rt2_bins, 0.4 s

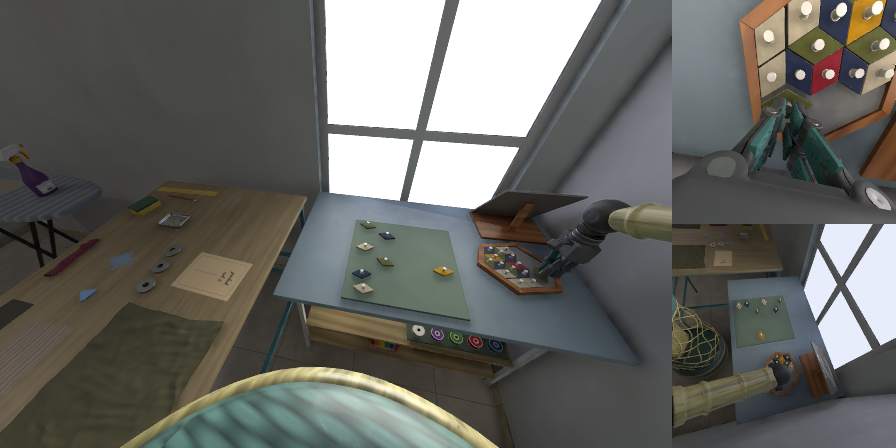R 842 -390 63, 0 0 -100, 98 19 0, 9. Camera 125 36 670, 67 33 -67, 45 -89 0

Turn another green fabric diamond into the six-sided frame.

0 128 128 117 128 128 130 255
